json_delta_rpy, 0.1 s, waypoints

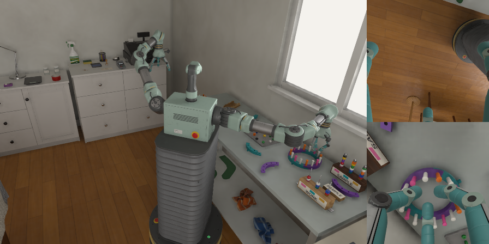R 166 -737 159, -1 -1 -100, 25 97 -1, 21, tips 0 -18 147, 16 9 147, -16 9 147. L 498 414 398, 0 0 -100, 0 -100 0, 142, tips 0 82 147, 71 -41 147, -71 -41 147. Base. Camera -1323 -428 1044, 82 29 -49, 34 -94 2

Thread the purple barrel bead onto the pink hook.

{"right": {"position": {"x": 43.7, "y": 17.6, "z": -6.6}, "rotation": {"roll": 0.5, "pitch": -0.4, "yaw": 0.0}, "grip": 0.14, "thumb": {"thumb_x": 0.0, "thumb_y": -0.1, "thumb_z": 0.0}, "index": {"index_x": 0.1, "index_y": 0.1, "index_z": 0.0}, "middle": {"middle_x": -0.1, "middle_y": 0.0, "middle_z": 0.0}}, "left": {"position": {"x": -0.2, "y": 0.1, "z": 0.4}, "rotation": {"roll": -0.1, "pitch": -0.1, "yaw": 0.0}}, "base": {"forward": 0.1, "left": 0.3, "turn_left": 0.1}}
